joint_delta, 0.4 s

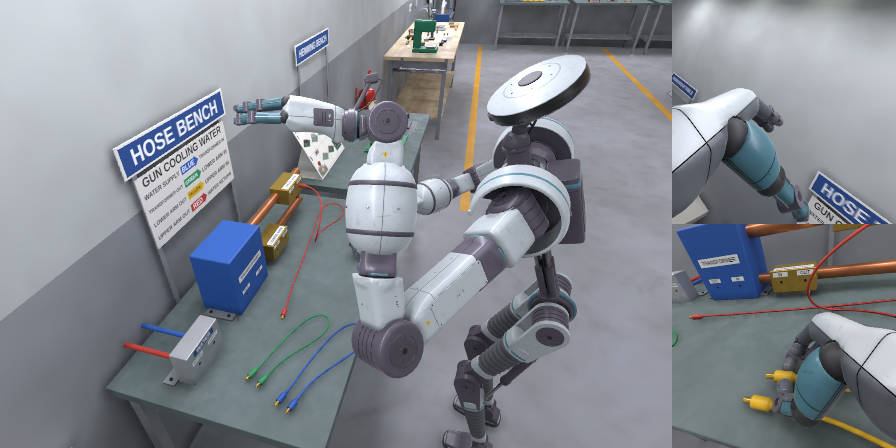R joints 48 47 -59 121 33 -44 74, 560 11 17, -9 64 -77, 99 13 0, 3, tips 24 39 133, 28 71 135, 9 54 85. L joints 71 65 8 130 33 -92 94, 569 493 754, 95 -16 -28, -27 -87 -41, 119, tips 21 14 152, 30 -130 154, 6 -130 154. Torso joints 508. Base. Camera 53 1179 1058, 39 -73 -57, -89 -45 -4

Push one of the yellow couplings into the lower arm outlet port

R520507502522515479510497t501509496i501492496m500500494 B500500500
